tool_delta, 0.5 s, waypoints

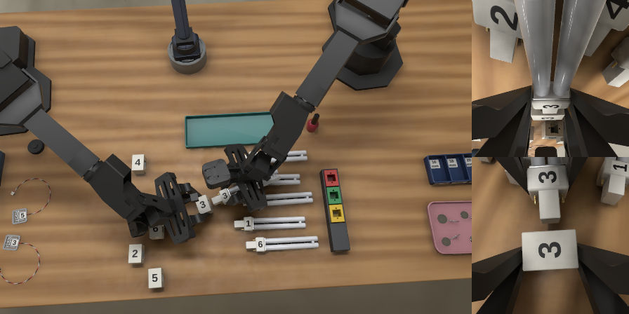R -77 865 195, 53 83 19, 36 -1 -93, 39. L -20 843 216, -46 86 -23, 35 -6 -93, 32. Camera 882, 0 94 34, 100 0 0

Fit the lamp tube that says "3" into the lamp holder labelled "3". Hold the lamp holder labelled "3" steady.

R500500500500500499490 L498497503503495505490
